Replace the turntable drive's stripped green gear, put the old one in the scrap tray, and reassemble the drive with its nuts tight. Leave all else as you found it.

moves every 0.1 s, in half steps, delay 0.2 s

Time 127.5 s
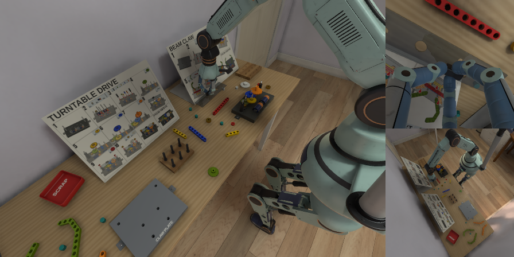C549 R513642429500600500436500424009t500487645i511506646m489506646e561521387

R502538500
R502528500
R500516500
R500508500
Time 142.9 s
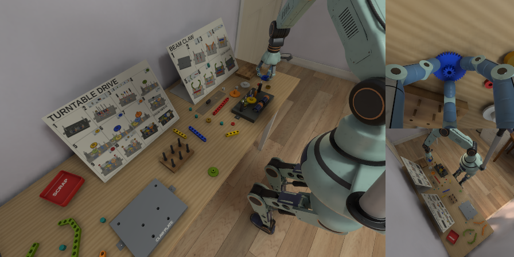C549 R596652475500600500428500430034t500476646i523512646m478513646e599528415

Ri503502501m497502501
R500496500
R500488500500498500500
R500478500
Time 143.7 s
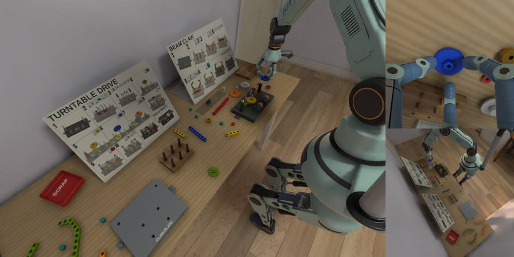C549 R596644475500600500428500431042t500471647i525514647m475515647e600522411

R478410462500518500500
R461436435498518500500
R450464415498520499500
R444486405498520499500
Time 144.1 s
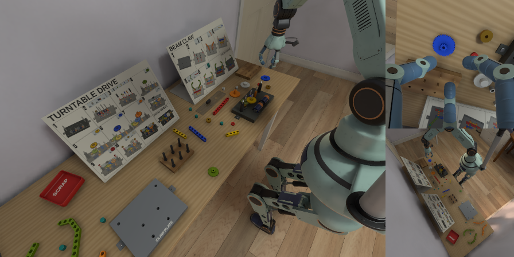C549 R593627470500600501420500440042t500471647i525514647m475515647e599509399

R441496403498520500500
R441500403498520500500
R441502403498518500500
R443502403498518500500
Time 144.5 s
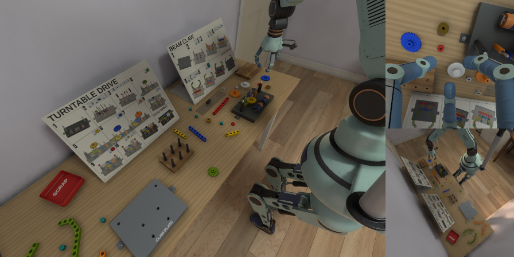C549 R581624449500600501412501453042t500471647i525514647m475515647e594500385

R444502407498518500500
R450508415499518502500
R458516428499516502500
R468530446498512500500
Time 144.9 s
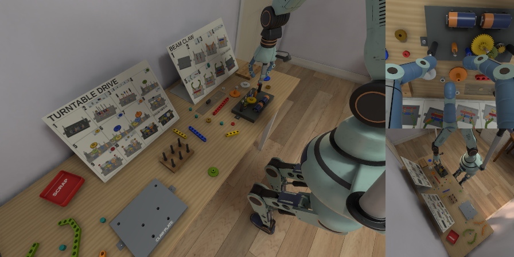C549 R569624428501600501406501466042t500471647i525514647m475515647e591496375

R480540468498510500500
R490548486
R497550497
R500548500500500500500
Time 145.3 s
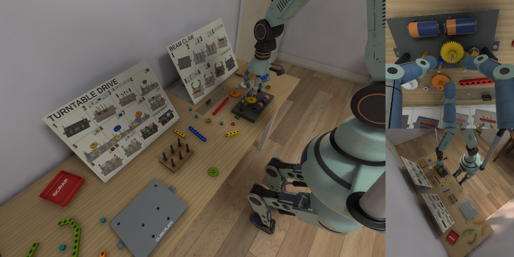C549 R563633418500600500403500475042t500471647i525514647m475515647e587498376

R500544500
R500532500
R500518500
R502508500
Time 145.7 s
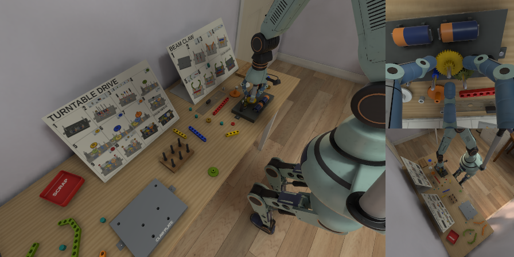C549 R563641418500600500403500475042t500471647i525514647m475515647e583503382

hold
R500500500
hold
Rt500506500i496497500m505497500
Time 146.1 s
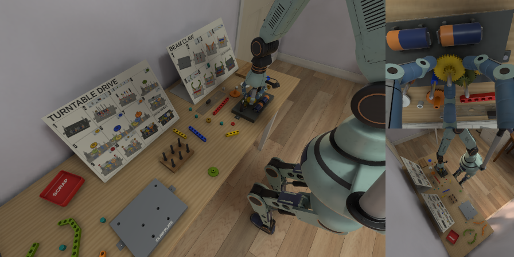C549 R563643418500600500403500475042t500471647i525514647m475515647e583503383

hold
Rt500506500i495497500
Rt500503498i496498498m503498498
Rt500507497i492496496m508495496
hold
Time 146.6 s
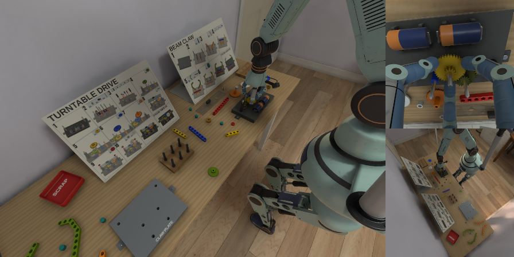C549 R563643418500600500403500474035t500475648i523513647m477513647e583503383

Rt500506499i493496498m507496498
Rt500505498i492496497m508496497
Rt500506498i491495497m509495497
R500500500t500507497i490495496m510494496
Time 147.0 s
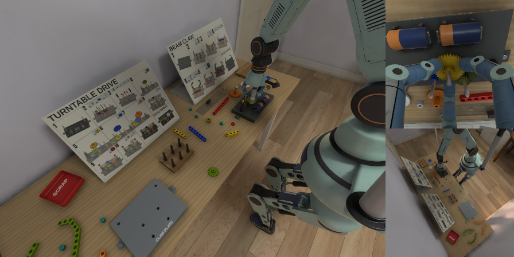C549 R563642418500600500403500474029t500479646i520511646m479511646e583503382

Ri489494495m512494495
Rt500508496i488494494m513493494
Rt500509496i487493494m514493494
Rt500510496i485492493m515492493
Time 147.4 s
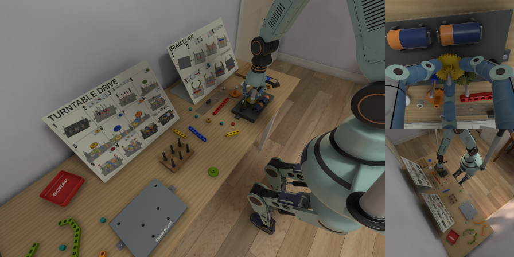C549 R563642418500600500403500474029t500479646i520511646m480511646e583503382

Rt500511495m516491492
R500498500
R500492500
R500482500
R500470500
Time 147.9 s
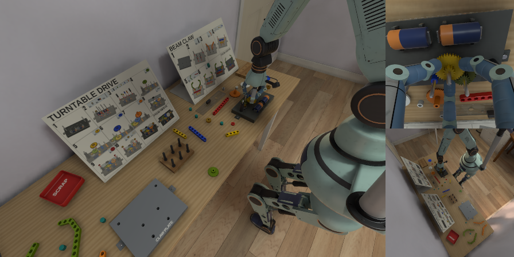C549 R563642418500600500403500474029t500479646i521511646m480511646e583503382

R500462500
R500458500
R503458503500498500500
R519458518500492500500
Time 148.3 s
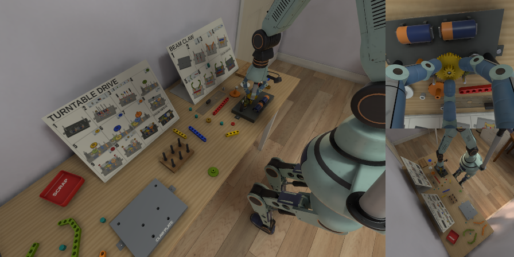C549 R563634418500600500403500475029t500479646i521511646m480511646e586498377

R540458537500486500500
R565472562500480500500
R583488578500478500500
R591498585500476498500
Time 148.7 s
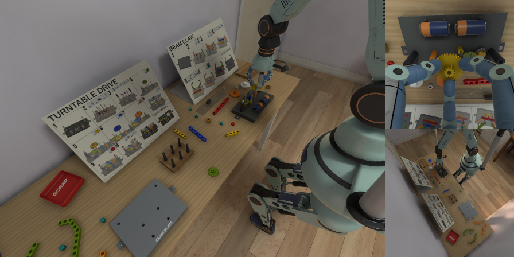C549 R571626426499600500406500465029t500479646i521511646m480511646e592496375

R593500586500474498500
R593500586501474498500
R593504584501476498500
R590518583502476500500
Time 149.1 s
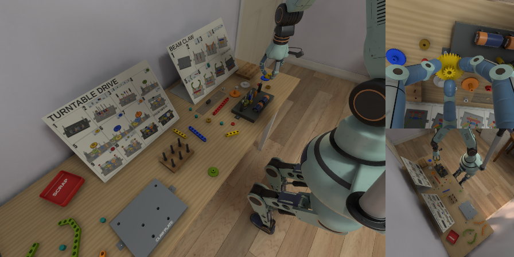C549 R591625445499600500414499448029t500479646i521511646m480511646e598499385

R583536578502474500500
R559562556501476498500
R532584531501480498500
R512584514502484500500
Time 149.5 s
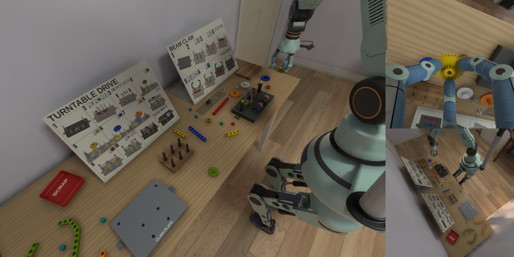C549 R608633460499600499425499433029t500479646i521511646m480511646e605508399

R503572503502486500500
R500554500
R500542498
R500526500
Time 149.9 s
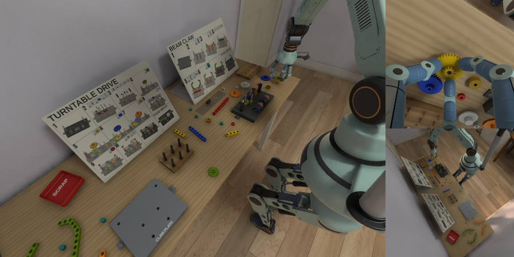C549 R610648462500600500432499426029t500479646i521511646m480511646e605518408

R500516500
R500508500
hold
hold
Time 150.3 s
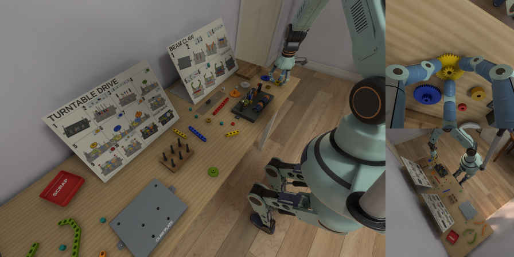C549 R610652462500600500432500427029t500479646i521511646m480511646e605520410

hold
R500500500500502500500t500510496m514492493
R500500500500504500500t500504499i492496497m508496497
R500500500500500500500t500498501i499501500m501500500
Rt500495501i502502501m498502501
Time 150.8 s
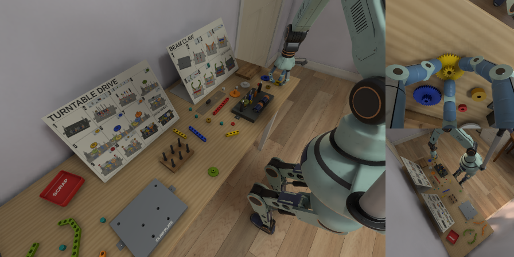C549 R610652462500600500431500428029t500478646i521511646m480511646e605520410

Ri502503501m497502501
R500500500500502500500
R500494500500500500500i501501500
R500488500500498500500
